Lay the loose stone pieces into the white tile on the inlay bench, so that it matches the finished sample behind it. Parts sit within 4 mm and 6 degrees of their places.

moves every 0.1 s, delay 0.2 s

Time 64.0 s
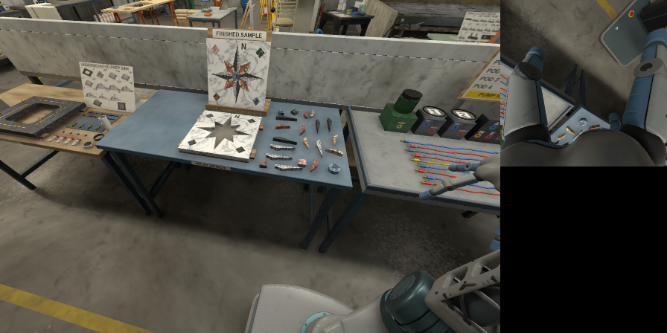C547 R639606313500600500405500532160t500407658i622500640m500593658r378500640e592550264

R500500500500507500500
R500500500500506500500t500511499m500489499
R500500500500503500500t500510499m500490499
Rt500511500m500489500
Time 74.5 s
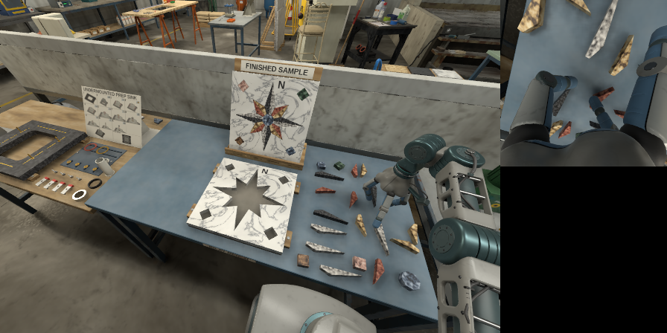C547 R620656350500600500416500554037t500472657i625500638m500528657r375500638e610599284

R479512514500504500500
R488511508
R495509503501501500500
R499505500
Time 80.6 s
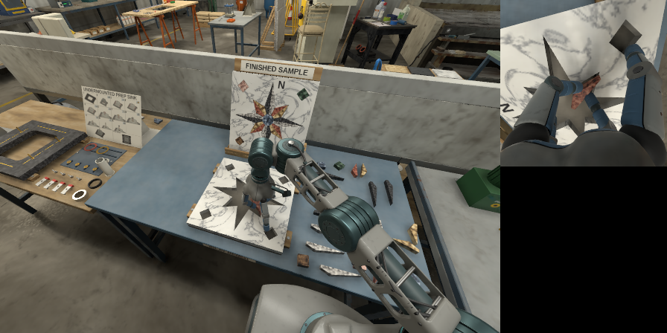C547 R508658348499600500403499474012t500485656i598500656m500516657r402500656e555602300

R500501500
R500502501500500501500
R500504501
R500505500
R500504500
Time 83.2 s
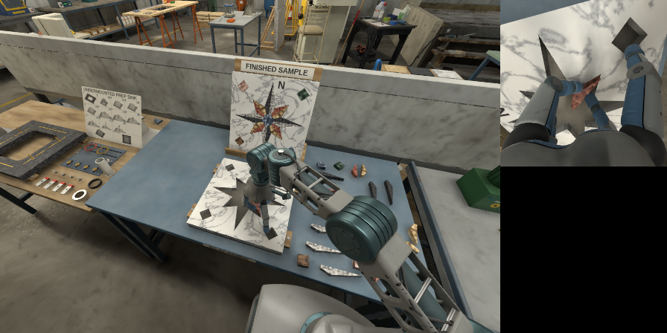C547 R508661348498600500403498474012t500485656i598500656m500516657r402500656e553588291

Re501477509
Re501479508
Re500480509
Re499479510
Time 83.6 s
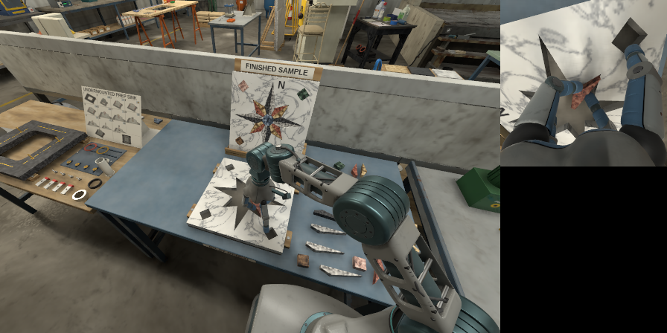C547 R508661348498600500403498474012t500485657i598500656m500516657r402500656e554577294

Re498480510
Re497482509
Re497485507
Rt500505497m500490495e497486506
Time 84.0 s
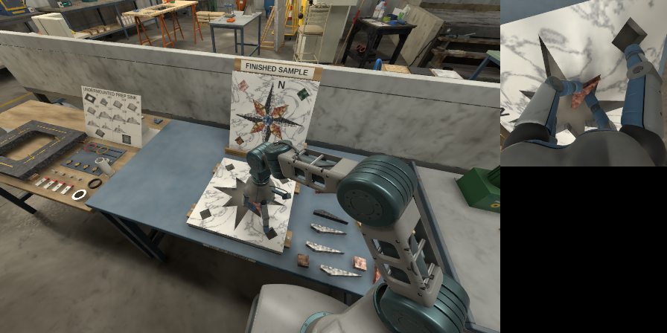C547 R508661348498600500403498474012t500485657i598500656m500516657r402500656e554568298

Rt500501499m500498499
R500499500t500498500m500502500
R500498500t500497500m500504500
R500497500t500493500i503500498m500506500r497500498
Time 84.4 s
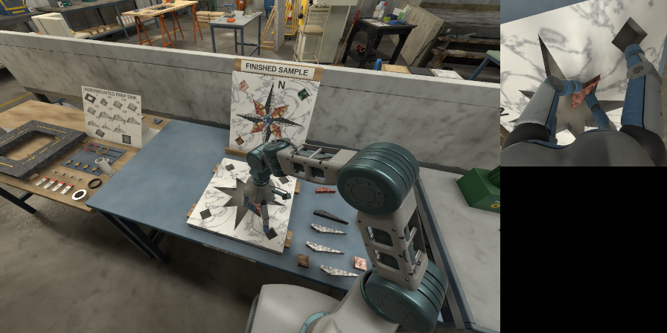C547 R508661348498600500403498474013t500484657i598500656m500516657r402500656e553563301

R500494499t500489500i514500492m500510500r486500492
R503491497500502500500i515500491r482500489
R510489491499508500500t500495500i519500488r484500490
R518490485499516500500i515500490r489500492
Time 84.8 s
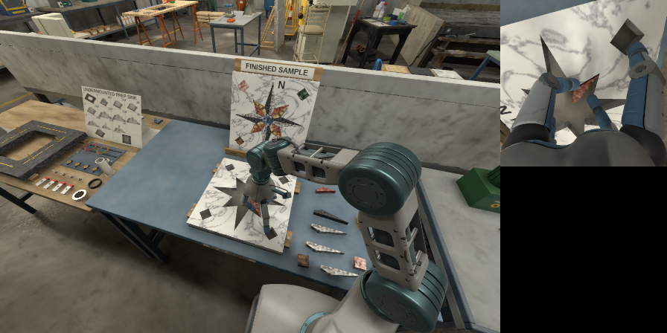C547 R508659348498600500403498475030t500475657i605500652m500524657r395500652e553563300

R525493478500523500500i511500492r492500494
R529496474500527499500i506500495r493500495
R532498472499529499500r495500496
R534499471499530500500r497500497
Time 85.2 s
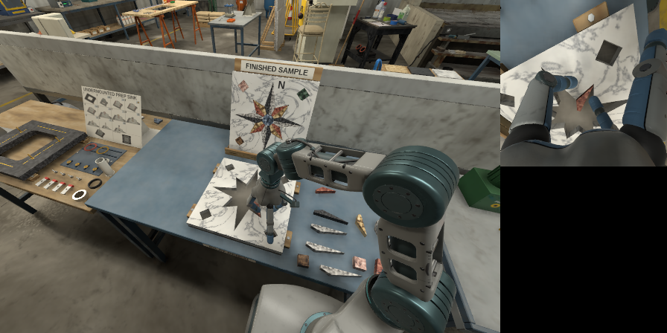C547 R517656340498600500400498502036t500472657i622500640m500527657r381500642e560559293

R534500470499530500500i501500499
R534500470499530500500r499500499
R533500470498531499500
R533500470498531499500
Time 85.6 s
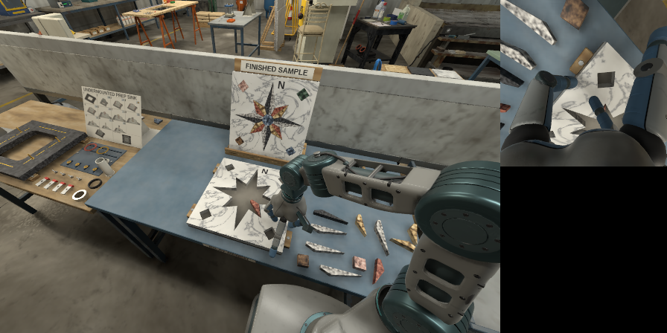C547 R531656327498600501411498546036t500472657i624500639m500527657r376500639e570554281

R534500470499530499500
R534500470499530500500
R534500470499531500500
R533500471499531499500
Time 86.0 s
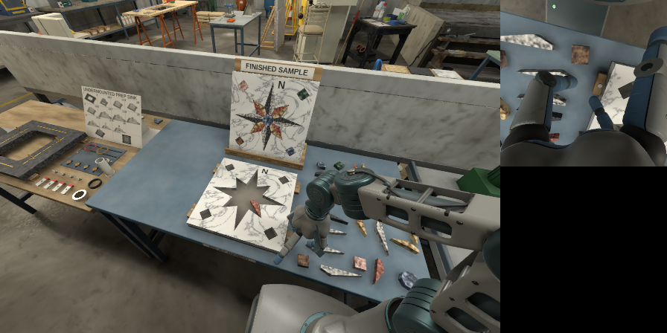C547 R546656314499600500441499581036t500472657i624500638m500528657r376500638e580551266

R533502471499530499500e511499463
R531504473499528499500
R528506475500525500500
R523509480500521500500e500500476
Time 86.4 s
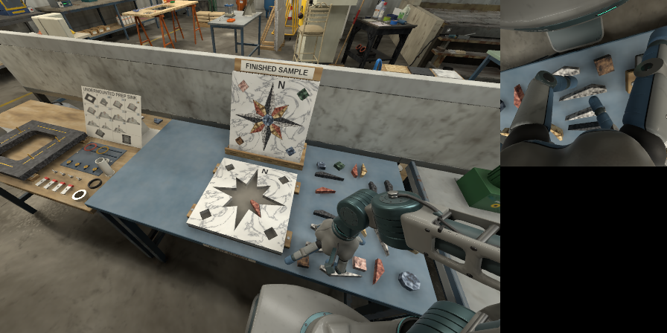C547 R560656301499600500484500599036t500472657i624500638m500528657r376500638e587550250

R518512484499516499500e495500486
R512512489499511499500e494500495
R507510495500506500500e496500500
R503507499500502500500e497500502
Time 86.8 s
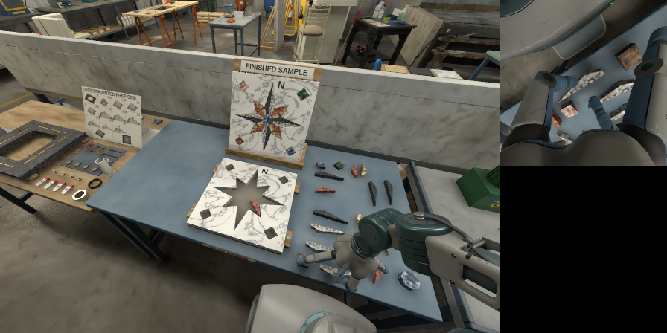C547 R569660292500600500513500599036t500472657i624500638m500527657r376500638e587550240

R501503500
R500501500
hold
hold
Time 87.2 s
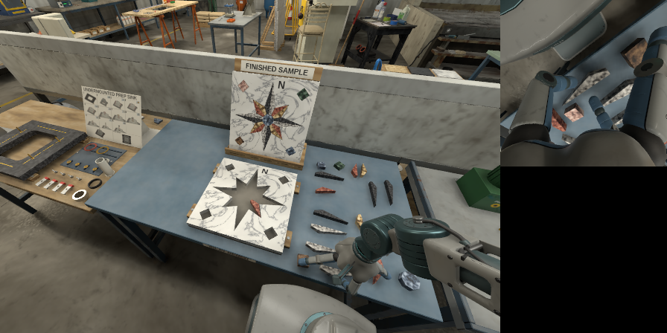C547 R570663291500600500517500599036t500472657i624500638m500527657r376500638e585550240

R499506500t500504500m500496500
R499511500
R500511500t500504500e494502506
R500507500t500504500m500496500e493502502
R500503500501500500500t500504500m500496500
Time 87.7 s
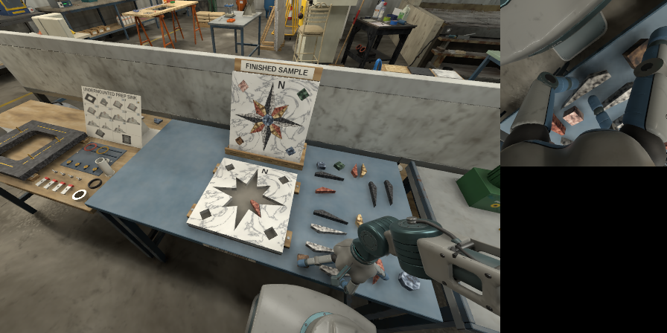C547 R570666291500600499516501599030t500476657i624500638m500525657r376500638e585550242

Rt500504500
Rt500504500m500496500
Rt500504500m500496500
Rt500504500m500496500
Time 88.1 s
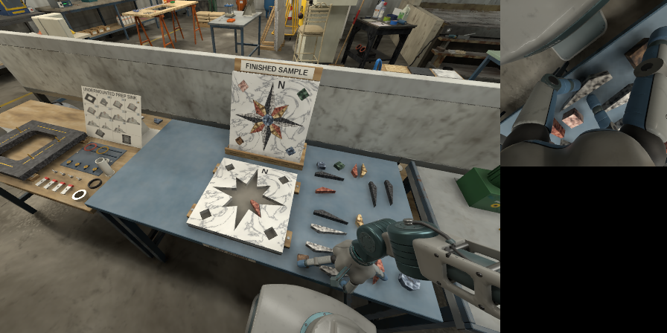C547 R570667291500600500516500599022t500480657i624500638m500521657r376500638e583551243

Rt500504500m500496500
Rt500501500m500496500
Rt500502499m500496498
Rt500506497i498500502m500491495r503500502
R500498500t500510495i494500505m500486492r506500506
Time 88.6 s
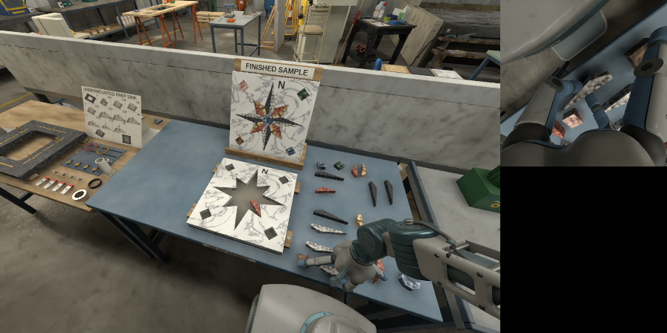C547 R570667291500600500516500599014t500484658i624500638m500517658r376500638e583551242

R500494500i493500506r507500506
R499489500t500510495i493500506m500486493r507500505
R499481501i493500505r507500505
R496474505i493500505r507500505
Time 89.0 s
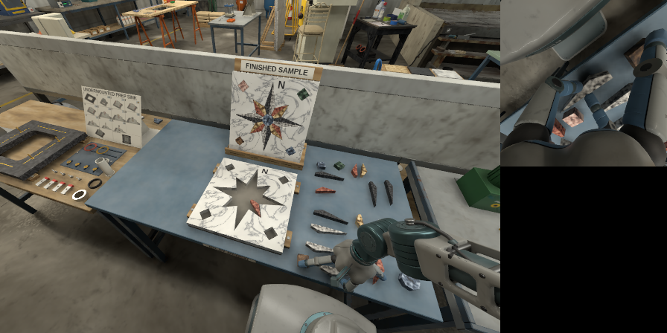C547 R570666291500600500516500599012t500485657i619500642m500516657r381500643e583550242

R486474516i493500505r507500505
R476480528i493500505r507500505e503500523
R469488537499501500500i493500505r507500504e500501540
R466495540i495500503r507500504e492502547
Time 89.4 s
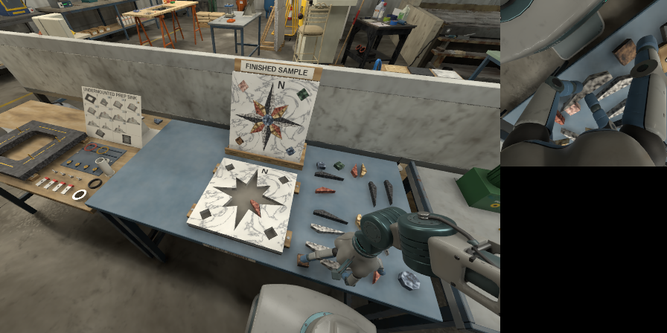C547 R567657295500600501516499599012t500485657i611500648m500516657r389500648e585550238

R464499540i499500500
R464500540501501500500i502500499r506500503
R465500541i499500500
R465500541
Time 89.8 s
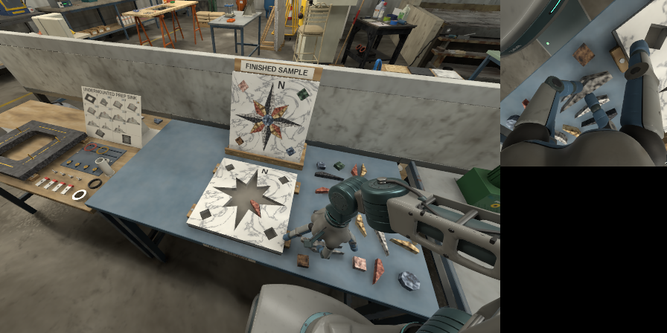C547 R555653309500600499517501598012t500485657i605500653m500516657r396500653e582551257

R465500540i499500501r503500501
R465500540501501501500i497500502
R465500540
R466501539i501500499
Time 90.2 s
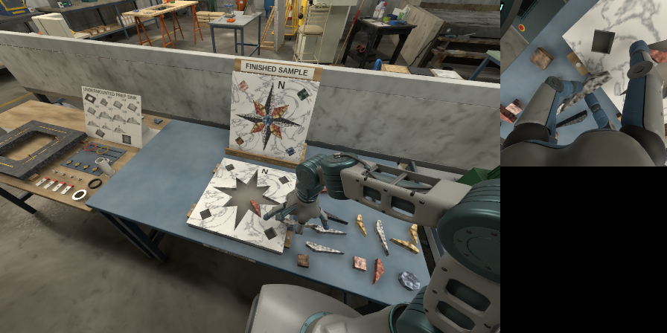C547 R540653327500600499518501598012t500485657i604500653m500516657r401500655e573555276

R470503535501501500500
R475504529i501500499
R480506523i498500501
R485507517e488511515
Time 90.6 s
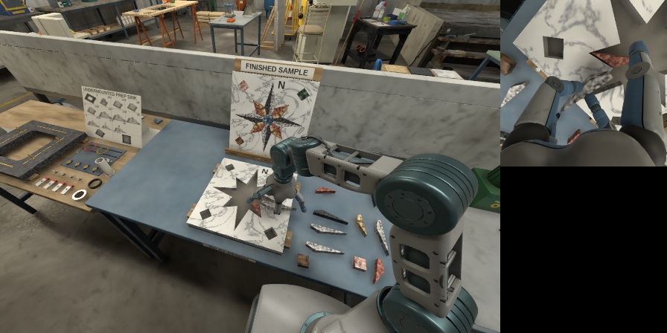C547 R524654346500600499520501598012t500485657i604500653m500516657r403500656e563561292

R491507510i496500502e492511509
R496505504e496506504
R499503502
Ri497500501
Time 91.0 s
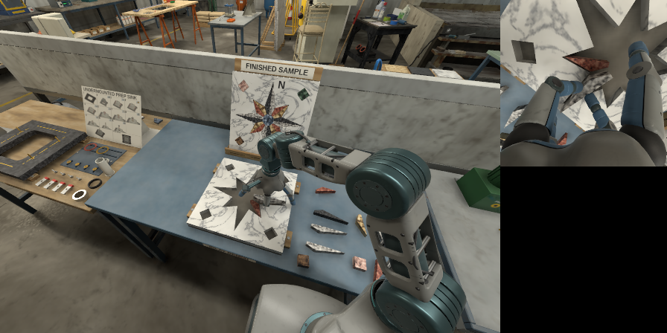C547 R517657354500600500520500598012t500485657i602500654m500516657r403500656e558566300

hold
hold
hold
R500501499
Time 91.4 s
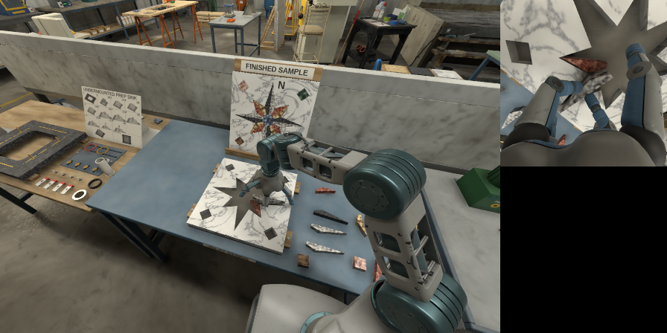C547 R517658355500600500520500598012t500485657i599500655m500516657r403500656e557566301

R500502499501501500500
R500504500
R499505500500500500500
R499505500
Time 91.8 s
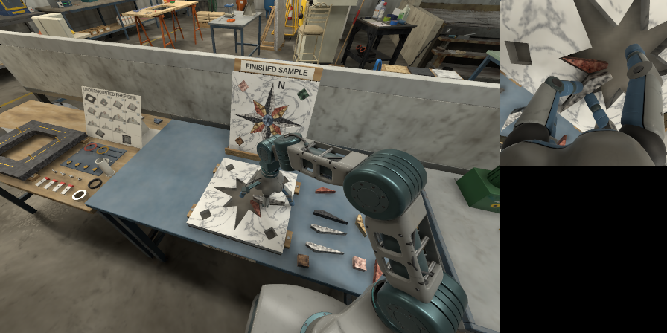C547 R517659354500600501521499598012t500485657i598500655m500516657r403500656e557566300

R500504500
R500503500
R500502500
hold
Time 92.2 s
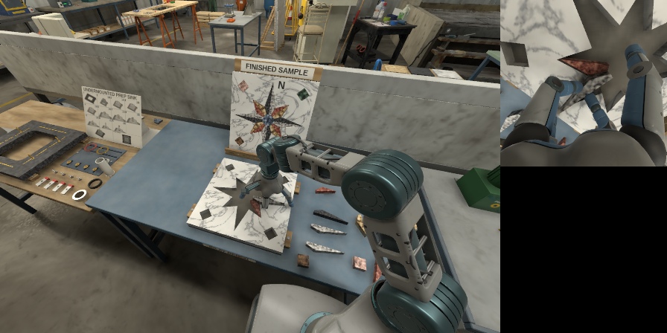C547 R517661354500600501521499598012t500485657i598500655m500516657r403500656e557567301

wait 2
Rt500504498m500493497
R500499500t500499500m500499500
R500498500t500498500m500502500
R500497500t500496500m500504500
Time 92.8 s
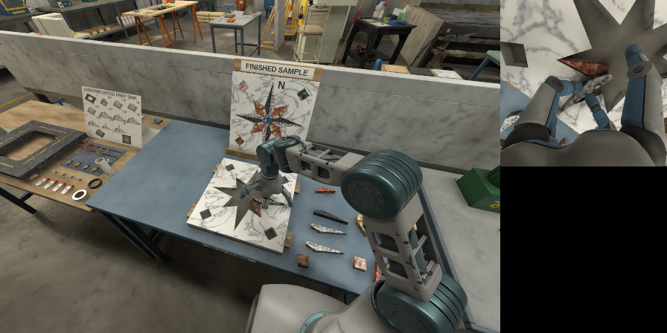C547 R517661354500600501521499598013t500485657i598500655m500516657r403500656e556567301

R501495500t500489500i507500496m500511500r492500496
R503492499i515500492m500510500r485500492
R511490498500501500500i515500491r485500491
R522489496500503500500i514500490r486500491
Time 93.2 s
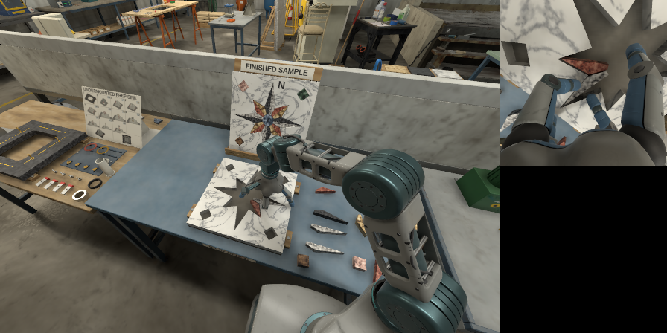C547 R517660354500600501521499598027t500477657i601500654m500523657r399500654e557567301

R534492493500505500500i512500490r487500491
R543495491500506500500i509500492r489500491
R548498490500506500500
R551499490499507500500i503500497
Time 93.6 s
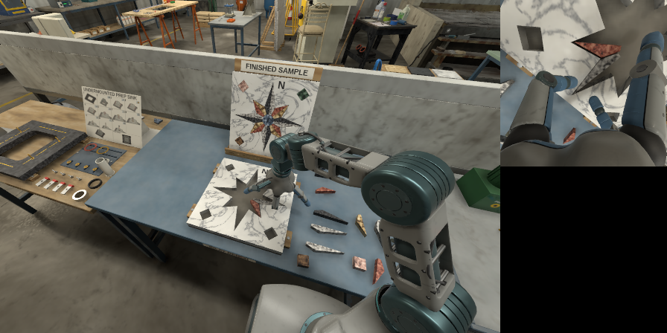C547 R528656352500600501526499597036t500472657i619500643m500528657r382500643e563563296

R552500490499507500500i502500498r498500498
R552501490499507500500
R550502490500507499500
R548503491500507499500e518499483
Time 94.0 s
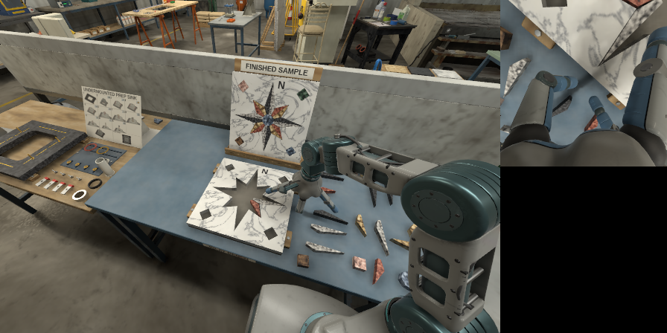C547 R550656347499600501535500594036t500472657i623500639m500528657r377500639e574559288

R542506492499506500500
R536508493499505500500
R526511495500504499500
R517513496
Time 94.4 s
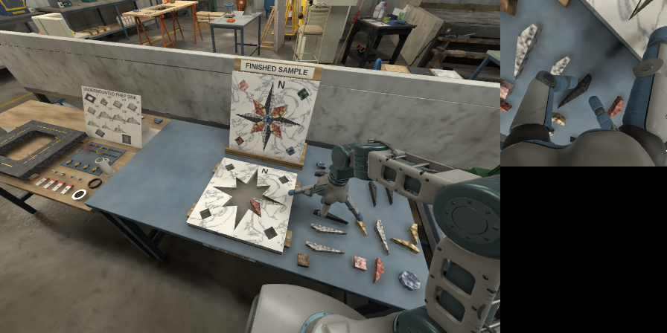C547 R570657343499600500544500590036t500472657i624500638m500528657r376500638e582558281

R510511498500501500500
R504508500
R501504500
hold
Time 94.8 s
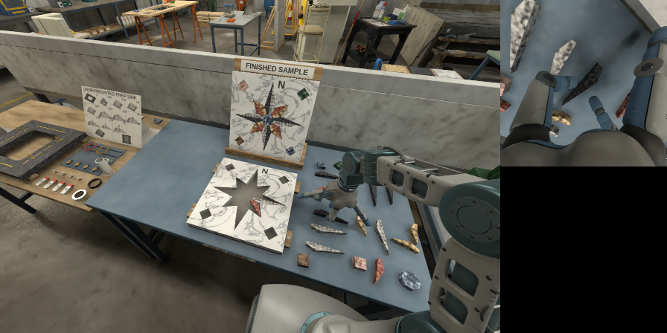C547 R577662342500600500547500588036t500472657i624500638m500528657r376500638e584559280

hold
R501506500t500505500m500496500
R501512500
R501511500t500505500m500496500
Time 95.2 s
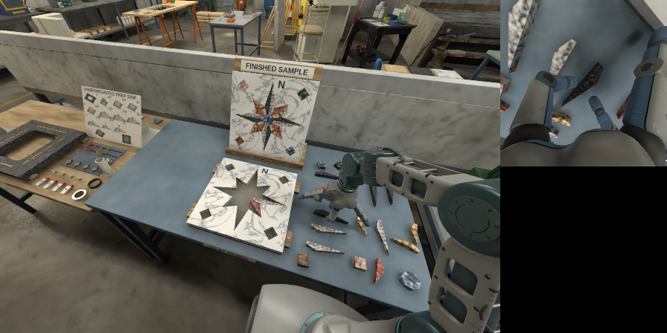C547 R577663342500600500547500588036t500472657i624500638m500528657r376500638e584559281

R500507500t500505500m500496500
R500503500t500505500m500496500
Rt500505500m500496500
Rt500505500m500496500
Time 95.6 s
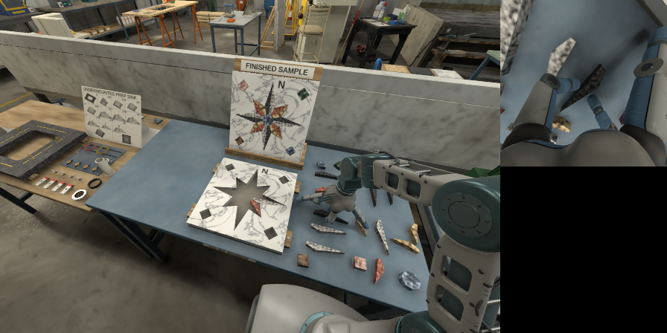C547 R577667341500600500547500588025t500479657i624500638m500523657r376500638e584560283

Rt500505500m500496500
Rt500505500m500496500
Rt500501500m500495500
R500499500t500503498m500495497
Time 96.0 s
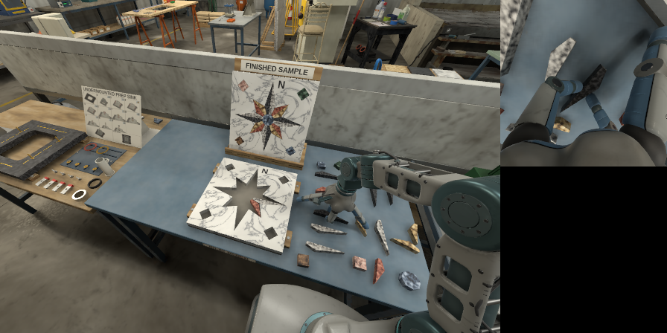C547 R577667342500600500547500588015t500485658i624500638m500519657r376500638e584560283

R500498500t500507496i497500503m500489494r503500503
R500494500t500511494i493500506m500485492r507500506
R499489500i493500506r507500506
R497480501i493500506r507500506
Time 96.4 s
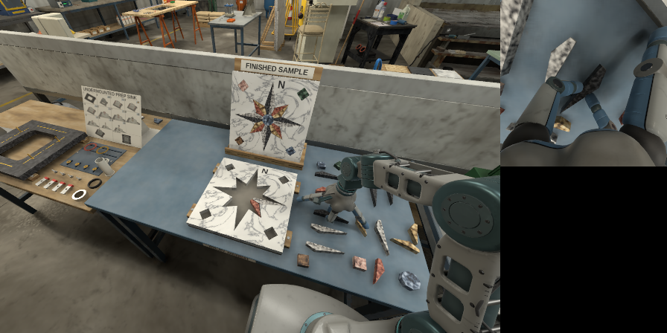C547 R577666341500600500547500588012t500486657i623500640m500517657r377500639e584560283

R493472502i493500505r507500505
R477473506i493500505r507500505
R461480511i493500505r507500505
R450490515500498499500i493500505r507500505
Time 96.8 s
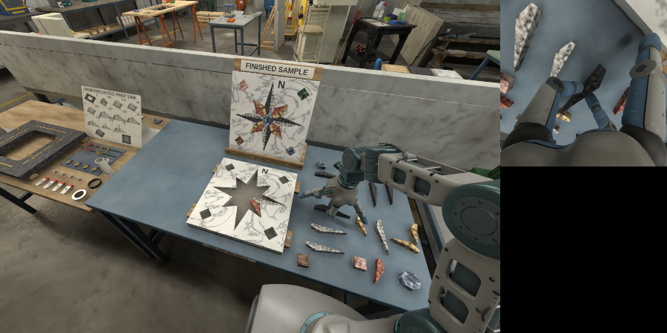C547 R575657342500600501547500588012t500486657i614500647m500517657r386500647e584558280

R447496515i494500504r507500504e478508519
R446499514500498500500i498500501r503500502
R446500514
R446501516500498501500i500500499r502500501
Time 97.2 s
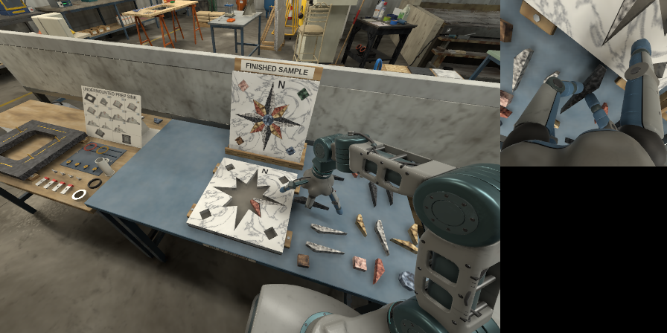C547 R553653349501600500545499589012t500486657i606500652m500517657r394500652e577558285

R448501515i497500501m500485492r501500501
R453502513i495500503
R459504512500499500500i493500504r501500500
R468506509500498500500i494500503r497500498
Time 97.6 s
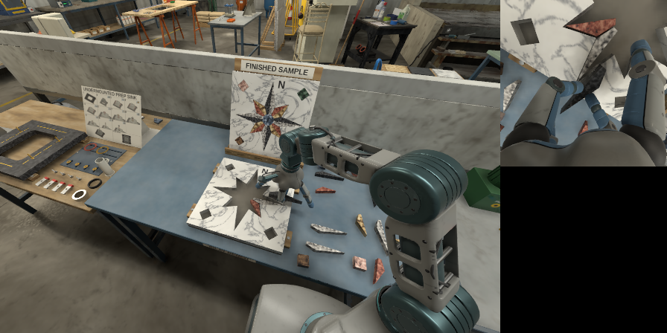C547 R533653355500600500543500590012t500486657i605500652m500517657r395500653e566562296

R476507507i497500501r497500498
R486507504i498500501r501500500
R493506502
R498503500
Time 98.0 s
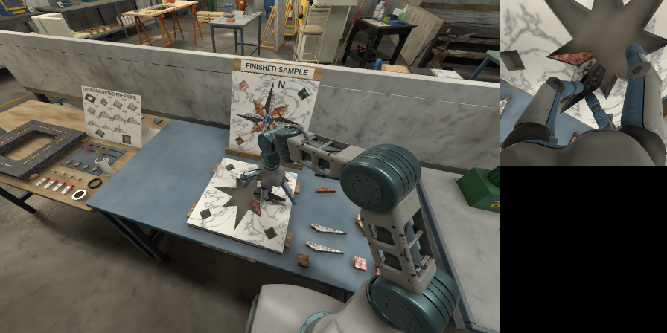C547 R517656359501600499542500591012t500486657i599500655m500517657r393500652e557566304

R500501500i499500500r504500502
Rr505500502
hold
R500500499r504500502
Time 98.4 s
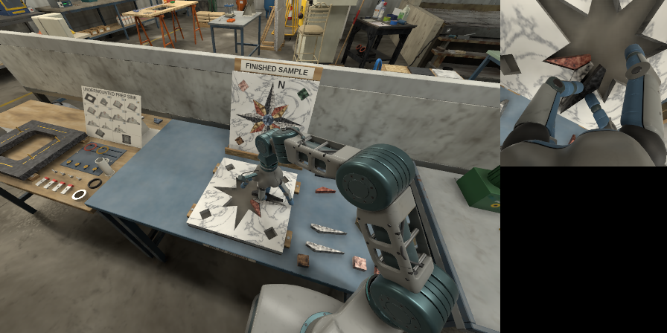C547 R516658360500600500542500591012t500486657i598500656m500517657r398500654e555567305

R499500499501500500500
R498501499502500500500
R499504499
R500506499
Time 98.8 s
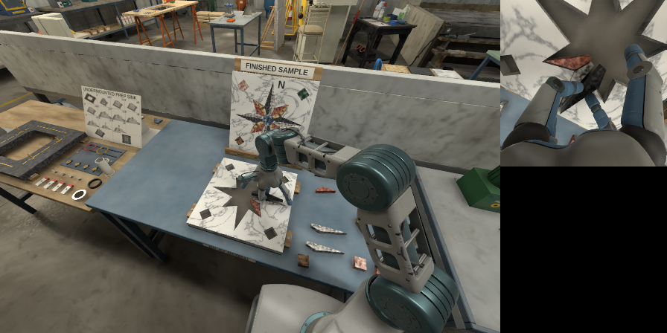C547 R516658360500600501542499591012t500486657i597500656m500517657r402500656e555567305

R502506499
R503505498e501504499
R504503497e503504496
R505501498e504501496
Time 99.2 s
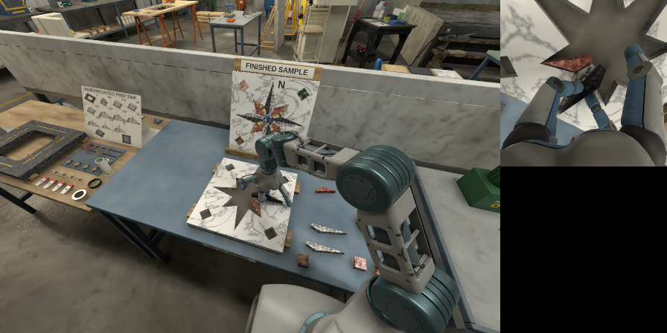C547 R516660359500600501542498591012t500486657i597500656m500517657r402500656e555567304

Re502499499
hold
R500500500
hold
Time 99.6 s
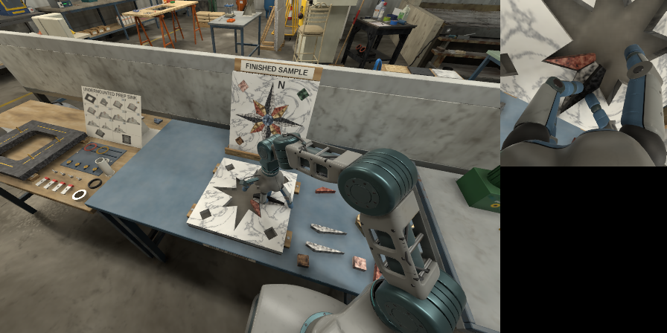C547 R518661358500600502542498591012t500486657i597500656m500517657r402500656e556568303

Rt500507497m500489494
Rt500502499m500496498
R500499500t500499500m500501500
R500498500t500497500m500503500
R500497500t500495500m500505500
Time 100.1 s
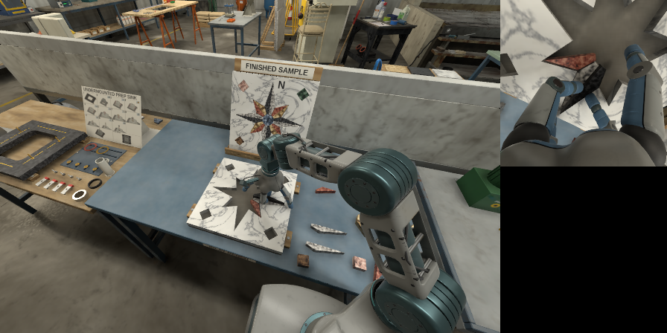C547 R518661358500600502542498591013t500486657i597500656m500518657r402500656e556568303

R501494499t500489500i513500493m500509500r487500493
R503491499500501500500i515500492m500507500r485500491
R512489497500504500500i519500488r482500488
R524490494500508500500i516500489r486500490
